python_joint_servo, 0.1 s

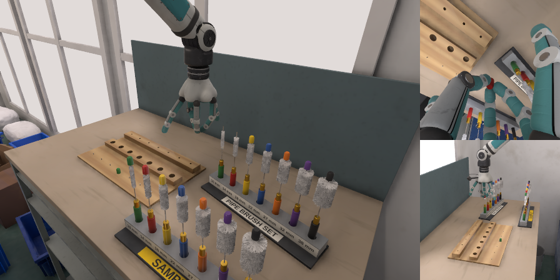R joints -11 44 86 0 51 102, 658 117 197, -1 0 -100, -3 -100 0, 8, tips 0 -11 146, 91 -29 145, 7 10 146, -7 10 147, -93 -30 144. Torso joints 841. Base. Camera 288 -454 517, 52 71 -47, 81 -58 2
arm.servo_j([-0.189, 0.764, 1.494, 0.006, 0.894, 1.784])
arm.gripper.move(0.008)
arm.move_thumb(0.000, -0.011, 0.146)
arm.move_index(0.091, -0.029, 0.145)
arm.move_middle(0.007, 0.010, 0.146)
arm.move_ring(-0.007, 0.010, 0.147)
arm.move_little(-0.093, -0.030, 0.144)
torso.move(0.841)
base.move(0.000, 0.000, 0.000)

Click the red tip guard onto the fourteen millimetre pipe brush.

arm.servo_j([-0.123, 0.733, 1.453, -0.006, 0.963, 1.717])
arm.gripper.move(0.000)
arm.move_thumb(0.000, -0.002, 0.141)
arm.move_index(0.089, -0.029, 0.145)
arm.move_middle(0.003, 0.003, 0.142)
arm.move_ring(-0.002, 0.004, 0.142)
